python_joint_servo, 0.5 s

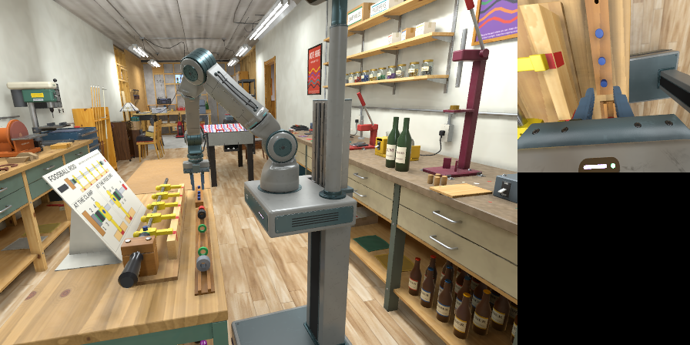R joints 7 40 -47 125 51 37 3, 344 -293 74, 0 -1 -100, -100 7 0, 30. Torso joints 591. Base. Camera 408 988 457, -25 -93 -25, -96 27 -3
arm.servo_j([0.125, 0.705, -0.818, 2.174, 0.895, 0.638, 0.051])
arm.gripper.move(0.030)
torso.move(0.591)
base.move(0.000, 0.000, 0.000)

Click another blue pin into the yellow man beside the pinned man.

arm.servo_j([0.188, 0.779, -0.733, 2.170, 1.007, 0.582, -0.033])
torso.move(0.590)
